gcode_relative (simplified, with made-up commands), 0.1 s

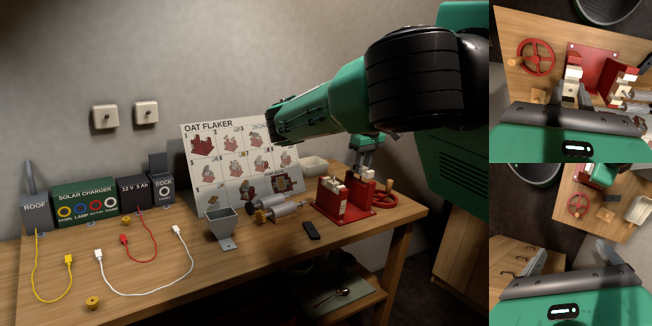R 578 -305 1193, 0 0 -100, 77 64 0, 100. L 566 -113 991, -1 0 -100, -18 98 0, 27. Base. Camera -281 598 1447, 86 -31 -40, -32 -95 3

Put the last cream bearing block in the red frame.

T2 G91 G1 X-0.3 Y0.1 Z-3.0 A0.0 B0.0 C0.0 S16.8
